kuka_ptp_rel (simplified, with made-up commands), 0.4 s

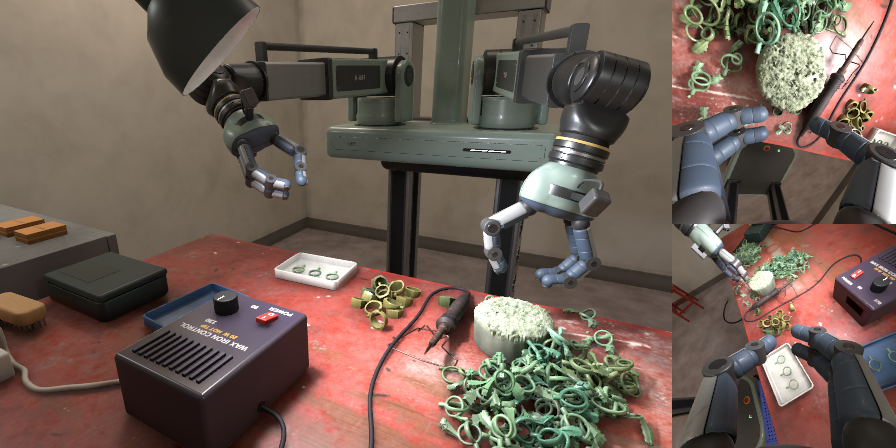R joints 5 88 162 53 -84 19, 668 -33 920, 16 79 -60, 90 -36 -24, 16, tips 0 -17 145, 12 16 147, -12 16 147. L joints 19 86 141 16 -80 93, 627 301 819, 20 -22 -95, 38 -88 29, 41, tips 0 35 134, 12 -23 131, -12 -23 131. Torso joints 578. Camera 1156 339 1048, -82 -49 -31, -51 86 -2

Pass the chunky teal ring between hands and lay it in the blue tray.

R: GRIP(15.7)
L: PTP_REL {A1 -0.54, A2 0.12, A3 3.5, A4 -3.51, A5 -2.36, A6 -9.05}
L: GRIP(25.7)
L: SET_thumb({thumb_x 0.0, thumb_y -5.7, thumb_z 0.4})
L: SET_index({index_x 0.0, index_y -0.4, index_z 0.1})
L: SET_middle({middle_x 0.0, middle_y 3.4, middle_z 0.2})
